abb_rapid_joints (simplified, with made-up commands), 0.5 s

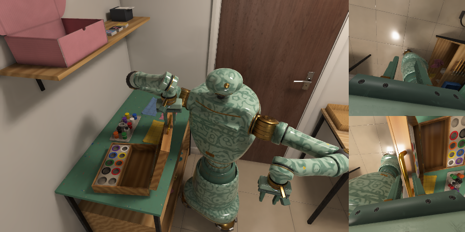R joints 138 34 -81 110 -100 133 2, 372 -124 1155, -1 -1 -100, 55 -84 0, 26. L joints 120 91 -98 136 138 -120 108, 344 369 947, 0 0 -100, 37 -93 0, 41. Torso joints 235. Base. Camera 944 355 1750, -63 -50 -60, -61 79 -2
T_ROB_R: MoveAbsJ [137.7,34.1,-81.4,110.1,-99.8,132.5,1.5], v10, fine, tool0;
T_ROB_R: g_MoveTo 26.3;
T_ROB_L: MoveAbsJ [120.4,90.6,-97.8,135.8,138.1,-119.8,107.9], v10, fine, tool0;
T_ROB_L: g_MoveTo 41.4;
Set_torso [234.8];
Set_base [0.0,0.0,0.0];

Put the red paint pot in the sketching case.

T_ROB_R: MoveAbsJ [143.7,35.2,-85.4,103.8,-101.0,137.8,-8.9], v80, fine, tool0;
T_ROB_R: g_MoveTo 35.5;
T_ROB_L: MoveAbsJ [120.5,90.5,-97.8,135.8,138.1,-119.8,108.0], v10, fine, tool0;
